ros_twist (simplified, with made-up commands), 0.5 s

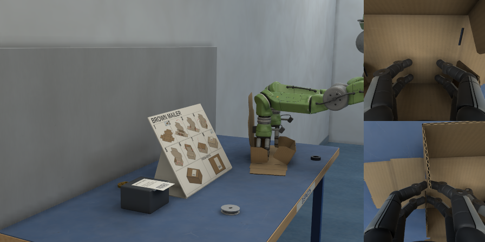R 508 -123 884, 1 0 -100, 3 100 0, 0, tips 18 1 142, 18 15 144, -18 10 145, -18 -4 142. L 547 26 860, 0 -1 -100, 3 100 -1, 49, tips 19 32 146, 18 -33 147, -18 -32 147, -18 32 146. Base. Camera 498 2014 1350, 20 -96 -17, -98 -21 0

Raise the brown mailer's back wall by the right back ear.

right_twist: {linear: {x: 0.022, y: 0.000, z: -0.062}, angular: {x: 0.00, y: 0.00, z: 0.00}}
right_gripper: {position: 0.000}
right_thumb: {thumb_x: 0.000, thumb_y: 0.000, thumb_z: 0.000}
right_index: {index_x: 0.000, index_y: 0.000, index_z: 0.000}
right_middle: {middle_x: 0.000, middle_y: 0.000, middle_z: 0.000}
right_ring: {ring_x: 0.000, ring_y: 0.000, ring_z: 0.000}
left_twist: {linear: {x: 0.000, y: 0.000, z: 0.000}, angular: {x: 0.00, y: 0.00, z: 0.00}}
left_gripper: {position: 0.050}
left_thumb: {thumb_x: 0.000, thumb_y: 0.000, thumb_z: 0.000}
left_index: {index_x: 0.000, index_y: 0.000, index_z: 0.000}
left_middle: {middle_x: 0.000, middle_y: 0.000, middle_z: 0.000}
left_ring: {ring_x: 0.000, ring_y: 0.000, ring_z: 0.000}
cmd_vel: {linear: {x: 0.000, y: 0.000}, angular: {z: 0.000}}
